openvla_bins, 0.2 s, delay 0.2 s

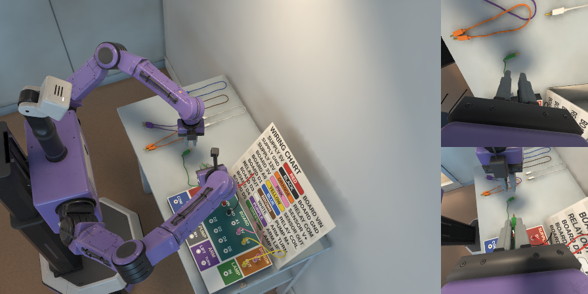R -53 75 1455, -27 -20 94, 94 -24 22, 10. L -113 -20 1593, -7 53 85, 99 -5 11, 18. Base. Camera 1454, 6 -53 -84

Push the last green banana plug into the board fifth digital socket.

128 128 128 128 128 128 0 123 129 135 125 156 173 50 128 128 128
